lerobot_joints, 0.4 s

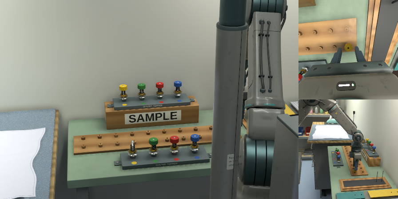R joints 20 32 8 105 -5 43 -5, 546 -125 56, 0 1 -100, -8 -100 -1, 42. Torso joints 508. Base. Camera -845 465 791, 90 -20 -40, -22 -97 -2
{"j1.pos": 20.4, "j2.pos": 32.5, "j3.pos": 7.6, "j4.pos": 104.6, "j5.pos": -5.2, "j6.pos": 43.2, "j7.pos": -5.5, "grip.pos": 38, "t1.pos": 507.8, "forward.pos": 0.0, "left.pos": 0.0, "turn_left.pos": 0.0}

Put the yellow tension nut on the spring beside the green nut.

{"j1.pos": 21.0, "j2.pos": 34.5, "j3.pos": 8.5, "j4.pos": 105.1, "j5.pos": -6.6, "j6.pos": 40.8, "j7.pos": -4.3, "grip.pos": 38, "t1.pos": 507.6, "forward.pos": -0.1, "left.pos": 0.0, "turn_left.pos": 0.0}
